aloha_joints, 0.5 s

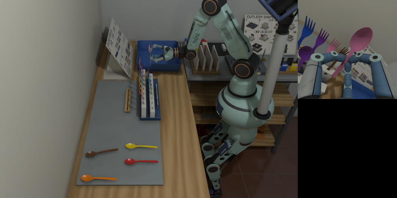R joints 35 28 135 -37 -76 88, 517 -196 1086, 99 1 -11, 4 -98 20, 7, tips 0 -14 132, 9 6 131, -8 6 131. Torso joints 303. Base. Camera 531 1266 1973, -1 -76 -65, -100 0 2
[0.609, 0.496, 2.350, -0.646, -1.326, 1.540, 0.05, 0.000, -0.014, 0.132, 0.009, 0.006, 0.131, -0.008, 0.006, 0.131, 0.303, 0.000, 0.000, 0.000]

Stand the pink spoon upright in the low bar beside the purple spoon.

[0.591, 0.688, 2.318, -0.754, -1.430, 1.634, 0.00, 0.000, -0.008, 0.129, 0.007, 0.002, 0.129, -0.006, 0.001, 0.129, 0.303, 0.000, 0.000, 0.000]
